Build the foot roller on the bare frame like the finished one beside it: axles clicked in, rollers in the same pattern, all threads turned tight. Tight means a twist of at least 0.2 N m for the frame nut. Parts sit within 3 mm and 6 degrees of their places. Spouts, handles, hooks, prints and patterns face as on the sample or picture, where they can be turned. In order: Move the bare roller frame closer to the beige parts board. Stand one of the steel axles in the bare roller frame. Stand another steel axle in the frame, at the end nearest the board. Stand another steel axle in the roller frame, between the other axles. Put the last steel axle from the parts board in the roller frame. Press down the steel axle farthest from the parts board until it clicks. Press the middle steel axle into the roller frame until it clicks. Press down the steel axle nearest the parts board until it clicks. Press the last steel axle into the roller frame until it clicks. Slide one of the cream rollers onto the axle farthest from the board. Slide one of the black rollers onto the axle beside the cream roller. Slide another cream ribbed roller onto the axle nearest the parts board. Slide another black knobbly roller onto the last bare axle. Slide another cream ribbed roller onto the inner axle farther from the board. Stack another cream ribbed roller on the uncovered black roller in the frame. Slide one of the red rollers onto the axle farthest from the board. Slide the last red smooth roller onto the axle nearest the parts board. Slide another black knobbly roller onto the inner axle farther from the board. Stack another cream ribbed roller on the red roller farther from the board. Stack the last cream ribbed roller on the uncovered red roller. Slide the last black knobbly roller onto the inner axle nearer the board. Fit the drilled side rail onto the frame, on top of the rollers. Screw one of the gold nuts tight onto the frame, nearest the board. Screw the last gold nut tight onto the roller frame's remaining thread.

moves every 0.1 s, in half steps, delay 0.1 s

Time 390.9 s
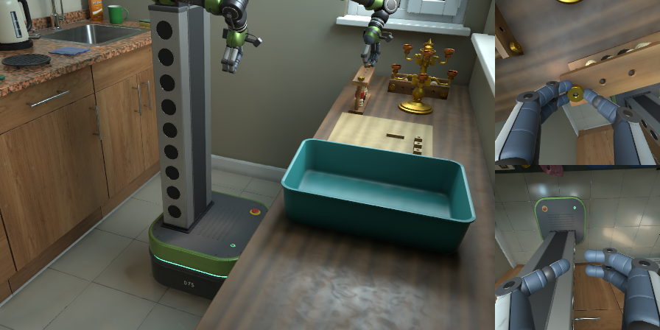C528 R493600604487599503472499404019t500481630i512518631m488517630e414526608 L635617715501600500424501435016t500516645i512484646m488482646e571525709

L497496502501630502500
L495496503501622502500
L497496502501588502500
hold
hold
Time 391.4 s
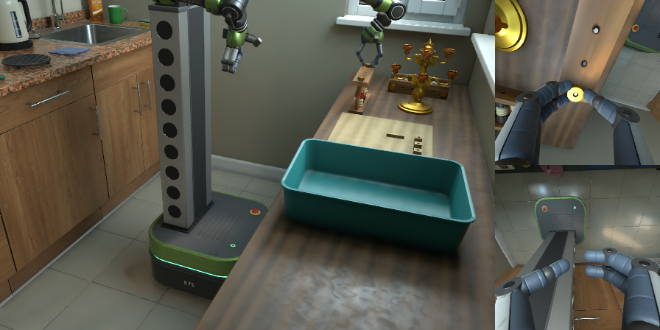C528 R493600604487599503472499404019t500481630i512518631m488517630e414526608 L634617715500600500402500519016t500516645i512484646m488482646e575522703

hold
hold
L497502499502516499500t500484493i500511496m500513495
L498506501501532497500t500474487i500519492m500521491
L498510501499544498500t500469482i500524489m500526488
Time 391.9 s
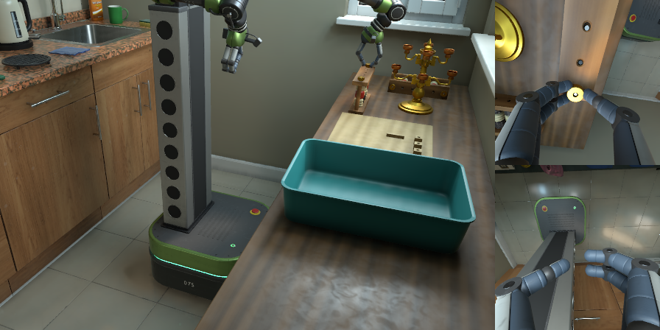C528 R493600604487599503472499404019t500481630i512518631m488517630e414526608 L634617715500600500404500529016t500516645i512484646m488482646e574523702

L498512501500548500500t500469482m500526488
L498512501500548500500
L497512502501550502500
L497512502500550500500
L498510501501550502500
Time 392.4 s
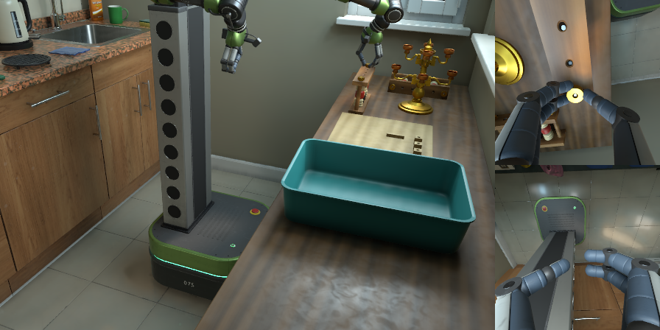C528 R493600604488599503472500404019t500481630i512518631m488517630e414526608 L634617715501600500420500560014t500515644i512485645m488483645e570526700

L498510501500548500500
L498510501501548502500
L498510501500550500500
L498510501501550502500
L496510501500550500500
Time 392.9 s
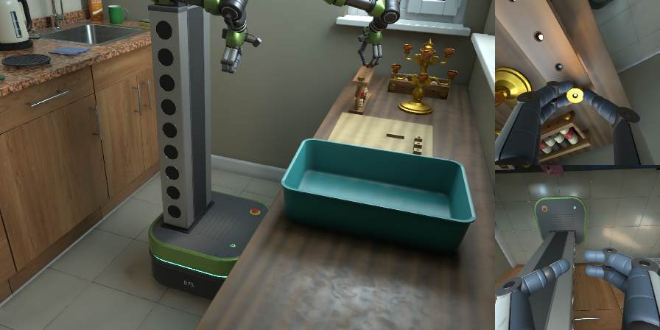C528 R493600604488599503472499404019t500481630i512518631m488517630e414526608 L635617716501600500446500584014t500515644i512485645m488483645e564532698

L498510501501550502500
L497510499500550500500
L497510499501550502500
L497510499500548500500
L497510499501550502500
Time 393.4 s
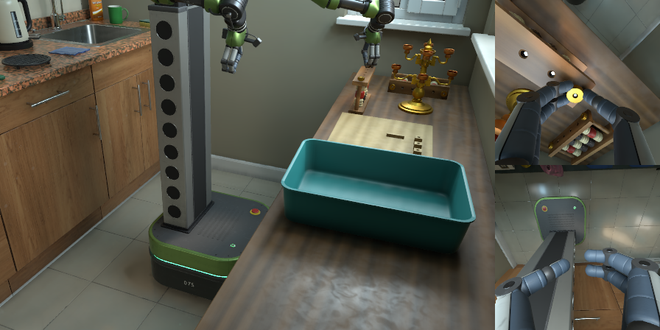C528 R493600604488599503472499404019t500481630i512518631m488517630e414526608 L635617716501600500479500598014t500515644i512485645m488483645e556536697

L497510499501550502500
L497510499501548502500
L497510499500538500500
L497510499500530500500
L497510499500522500500
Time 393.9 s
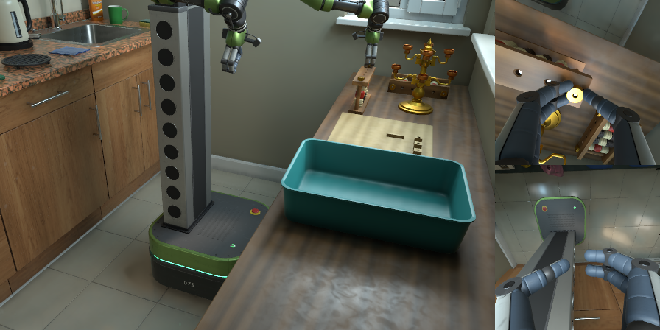C528 R493600604488599503472499404019t500481630i512518631m488517630e414526608 L635617716501600500511500599014t500515644i512485645m488483645e550540696

L497510499501520502500
L496510501501518502500
L496510501501518502500
L500500500500500500500
hold
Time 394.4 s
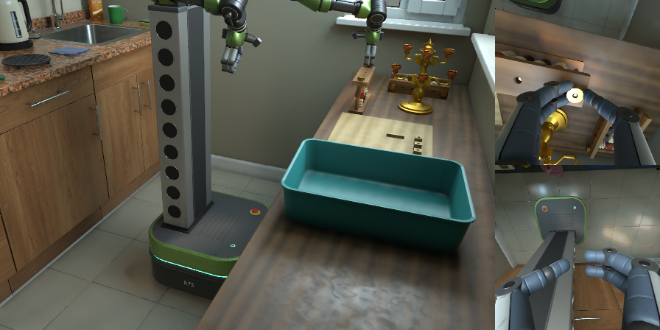C528 R493600604488599503472499404019t500481630i512518631m488517630e414526608 L635617716500600500524500597014t500515644i512485645m488483645e547541696

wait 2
Lt500471483i500523489m500527487
Lt500472485i500522490m500526488
L500500500t500486494i500511496m500513495
L500498500t500501500i500500501m500500501
L500496500t500502500i500498500m500499500
L500494500t500502500i500498500m500498500
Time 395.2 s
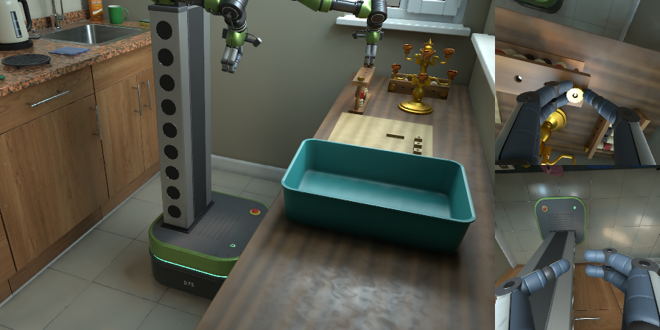C528 R493600604488599503472499404019t500481630i512518631m488517630e414526608 L635617716500600500521500598016t500516644i512484646m488482646e548541696

L500490500t500503499i500497499m500497499
L498480501t500509500i500490500m500491500
L493458500t500511501i500488500m500489500
L483430497i500489500m500493500
L468410495t500505501i500495500m500498500
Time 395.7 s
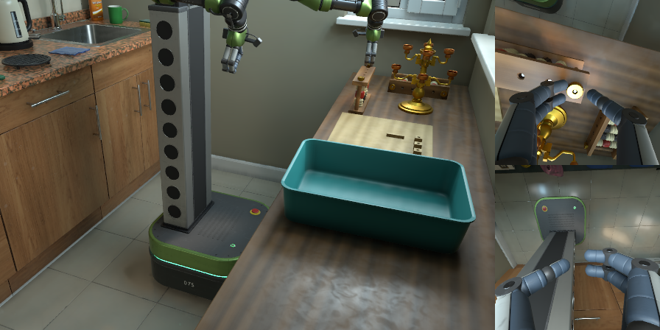C528 R493600604487599503472499404019t500481630i512518631m488517630e414526608 L635614716501600500521500598034t500525644i512475646m488473646e547541696

L450406490i500499500
L447420490
L456442491
L471466496
L484484498
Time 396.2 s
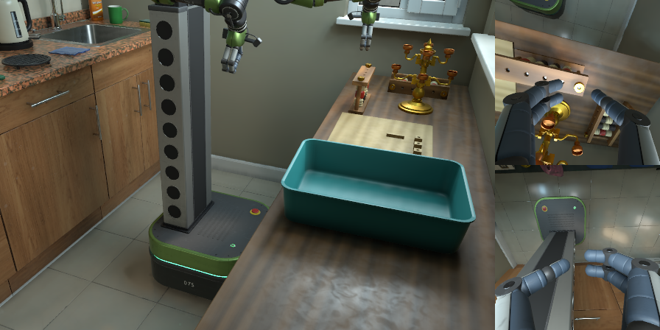C528 R493600604487599503472499404019t500481630i512518631m488517630e414526608 L627597715501600500521500598042t500529645i512470646m488471646e537544696

L494494499
hold
hold
hold
hold
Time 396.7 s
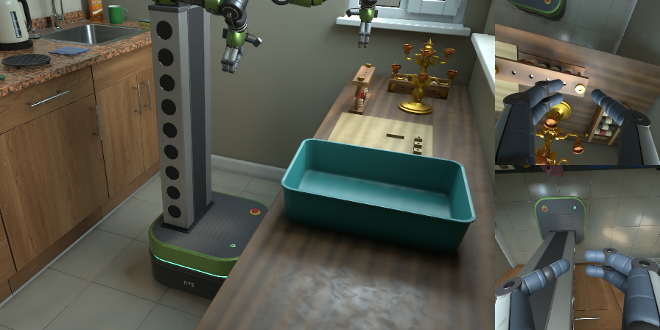C528 R493600604487599503472499404019t500481630i512518631m488517630e414526608 L626595715500600500521500598042t500529645i512470646m488471646e535545696

hold
hold
hold
hold
hold
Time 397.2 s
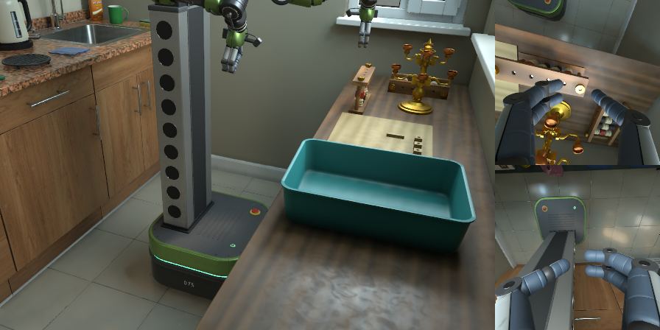C528 R493600604487599503472499404019t500481630i512518631m488517630e414526608 L625595715500600500521500598042t500529645i512470646m488471646e535545696

hold
hold
hold
hold
hold
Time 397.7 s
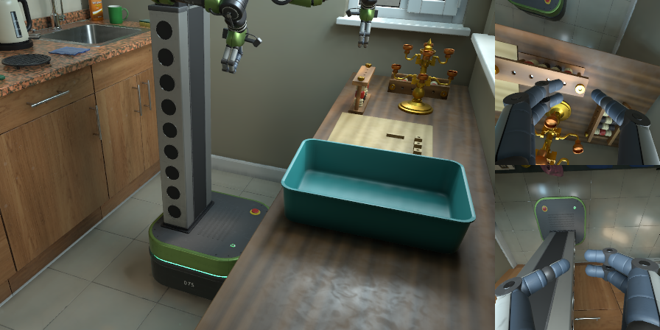C528 R493600604487599503472499404019t500481630i512518631m488517630e414526608 L625595715500600500521500598042t500529645i512470646m488471646e535545696

done
